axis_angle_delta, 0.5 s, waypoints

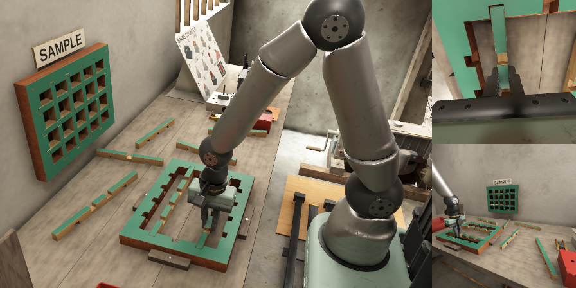R 391 17 24, 0 1 -100, 100 -2 0, 15. Camera 253 676 690, 17 -83 -53, -97 -25 7

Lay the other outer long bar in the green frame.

position: 0.0 0.1 -1.0; rotation: -0.88 0.45 0.13 0.3; gripper: 0.0
